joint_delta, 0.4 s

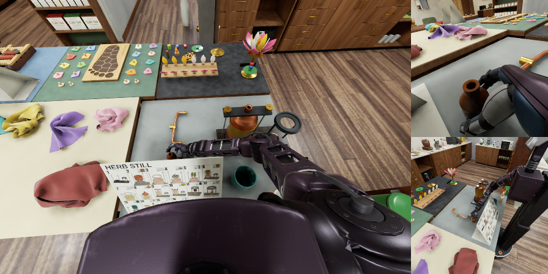R joints 45 15 -103 71 52 0 60, 378 151 38, -37 65 -67, 87 49 0, 66, tips 12 0 104, 20 78 105, 5 78 105, -8 34 55, -18 34 49. Torso joints 773. Base. Camera 116 -6 715, 47 -3 -88, -7 -100 0

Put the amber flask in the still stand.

R499500501500500499500489t500506500i500494500m500494500r500500499l501499501 B500500500
